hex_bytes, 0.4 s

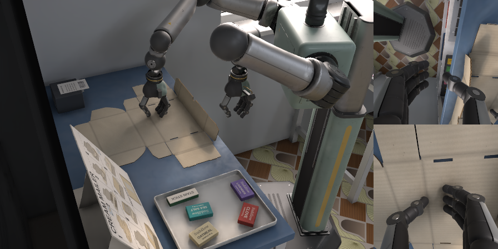R -116 999 1329, -5 100 -2, 91 5 42, 27, tips 0 -23 145, 23 22 147, 0 22 147, -23 21 147. L 189 931 1243, -2 100 -2, -91 -3 -42, 26, tips 0 22 144, 23 -22 146, 0 -21 146, -23 -21 146. Base. Camera 1820, 1 62 78, 100 -1 0

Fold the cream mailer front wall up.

8027FF802800800800BED80080080080080080080080080080080080082D7E3967844802805C8580082480A8007ED8158007E48098007E7809800800800
